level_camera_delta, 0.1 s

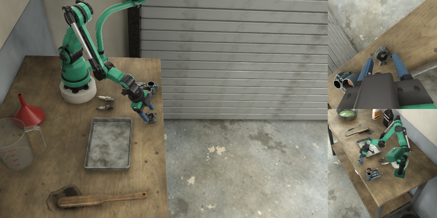R -12 807 727, 41 91 5, -36 21 -91, 45. Camera 852, 4 73 68, 100 -6 0

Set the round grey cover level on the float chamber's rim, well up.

R505514501500500500500
